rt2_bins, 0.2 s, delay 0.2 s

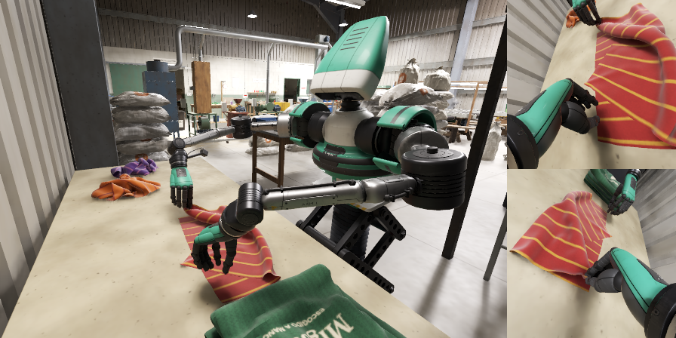R 578 -235 875, 1 -1 -100, 10 99 0, 0, tips 15 45 124, 22 53 126, 3 49 125, -13 47 121, -28 49 109. L 596 136 876, 0 0 -100, -38 92 0, 22, tips 13 -27 124, 23 -62 128, 3 -66 126, -12 -65 123, -28 -68 110. Base. Camera 771 614 1268, -46 -84 -29, -88 48 1

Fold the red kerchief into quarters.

0 128 128 128 128 128 128 255 128 128 128 128 128 128 128 128 128 128 128 128 128 128 128 133 116 129 128 127 115 142 128 128 128 128 128 128 128 128 128 128 128 128 128 127 127 128 128 128
